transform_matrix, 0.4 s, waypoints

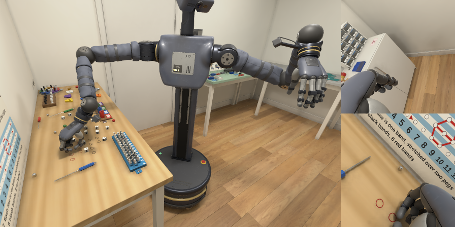R 566 -402 15, 7 -3 -100, 88 -47 7, 0, tips 18 36 106, 18 58 108, 7 43 74, -10 40 66, -21 39 60. L 390 459 320, 0 0 -100, -100 0 0, 96, tips 15 12 123, 21 -106 124, 4 -106 125, -13 -107 122, -28 -104 102. Base. Camera 1032 164 530, -86 -21 -47, -25 97 3
right matrix: 0.468 0.881 0.069 0.566 0.884 -0.467 -0.028 -0.402 0.007 0.074 -0.997 0.015; gripper: 0.000; thumb: 0.018 0.036 0.106; index: 0.018 0.058 0.108; middle: 0.007 0.043 0.074; ring: -0.010 0.040 0.066; little: -0.021 0.039 0.060
left matrix: 0.000 -1.000 0.000 0.390 -1.000 0.000 -0.001 0.459 0.001 0.000 -1.000 0.320; gripper: 0.096; thumb: 0.015 0.012 0.123; index: 0.021 -0.106 0.124; middle: 0.004 -0.106 0.125; ring: -0.013 -0.107 0.122; little: -0.028 -0.104 0.102
base: 0.000 0.000 0.000

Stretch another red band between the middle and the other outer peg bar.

right matrix: 0.468 0.882 0.061 0.568 0.884 -0.466 -0.038 -0.402 -0.005 0.071 -0.997 0.001; thumb: 0.018 0.037 0.106
base: 0.000 0.000 0.001
